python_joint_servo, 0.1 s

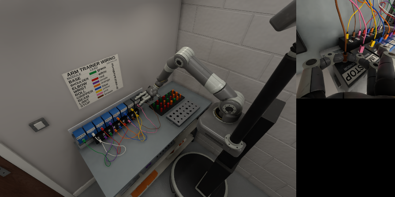R joints -14 54 -20 97 -81 -60 45, 683 151 176, 21 59 -78, -2 80 60, 6, tips 0 -17 156, 30 96 176, 0 12 160, -30 113 167. Torso joints 965. Base. Camera -54 759 1084, 56 -49 -67, -68 -74 -2
arm.servo_j([-0.248, 0.942, -0.352, 1.699, -1.414, -1.044, 0.786])
arm.gripper.move(0.006)
arm.move_thumb(0.000, -0.017, 0.156)
arm.move_index(0.030, 0.096, 0.176)
arm.move_middle(0.000, 0.012, 0.160)
arm.move_ring(-0.030, 0.113, 0.167)
torso.move(0.965)
base.move(0.000, 0.000, 0.000)

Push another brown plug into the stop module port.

arm.servo_j([-0.257, 0.943, -0.358, 1.693, -1.426, -1.038, 0.805])
arm.gripper.move(0.000)
arm.move_thumb(0.000, -0.013, 0.154)
arm.move_index(0.030, 0.095, 0.176)
arm.move_middle(0.000, 0.004, 0.156)
arm.move_ring(-0.030, 0.110, 0.168)
